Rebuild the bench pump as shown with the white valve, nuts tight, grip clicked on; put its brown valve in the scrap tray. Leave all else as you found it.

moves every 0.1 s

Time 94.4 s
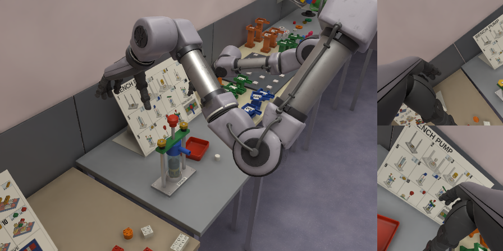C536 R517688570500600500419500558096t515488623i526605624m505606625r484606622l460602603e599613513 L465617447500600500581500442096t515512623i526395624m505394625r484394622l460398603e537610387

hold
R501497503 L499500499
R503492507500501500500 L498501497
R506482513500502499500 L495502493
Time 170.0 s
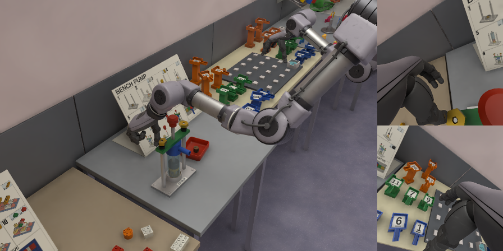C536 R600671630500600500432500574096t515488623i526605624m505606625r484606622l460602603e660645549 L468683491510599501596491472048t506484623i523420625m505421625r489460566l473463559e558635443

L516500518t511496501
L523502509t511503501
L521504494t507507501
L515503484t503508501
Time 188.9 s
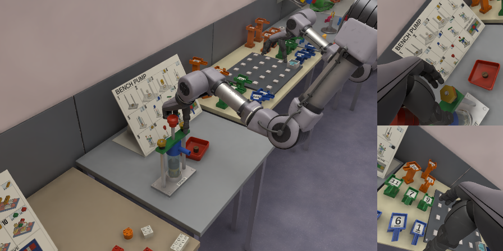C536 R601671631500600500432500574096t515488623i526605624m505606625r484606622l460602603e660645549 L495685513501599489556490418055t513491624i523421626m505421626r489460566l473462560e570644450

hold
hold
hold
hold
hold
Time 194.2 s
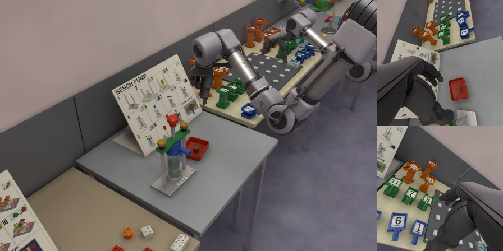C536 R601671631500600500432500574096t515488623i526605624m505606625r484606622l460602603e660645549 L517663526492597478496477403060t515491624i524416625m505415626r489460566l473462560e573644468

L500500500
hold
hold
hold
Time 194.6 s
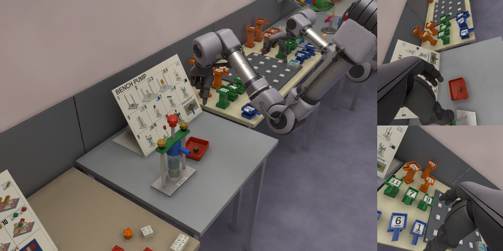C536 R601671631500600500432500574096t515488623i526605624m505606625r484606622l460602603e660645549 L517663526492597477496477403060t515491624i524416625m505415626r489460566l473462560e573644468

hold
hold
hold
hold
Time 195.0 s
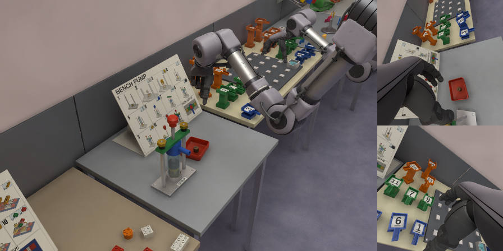C536 R601671631500600500432500574096t515488623i526605624m505606625r484606622l460602603e660645549 L517663526492597477496477403060t515491624i524416625m505415626r489460566l473462560e573644468

done
